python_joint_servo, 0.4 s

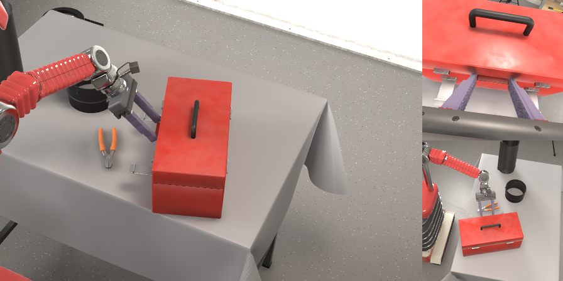R joints -87 28 81 -41 60 85, 217 674 1040, 59 22 -78, 34 -94 0, 70. Camera 883 -652 2416, -25 68 -69, 91 40 7
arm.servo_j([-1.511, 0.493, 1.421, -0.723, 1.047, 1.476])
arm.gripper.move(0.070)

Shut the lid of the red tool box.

arm.servo_j([-1.507, 0.496, 1.418, -0.717, 1.044, 1.472])
arm.gripper.move(0.084)
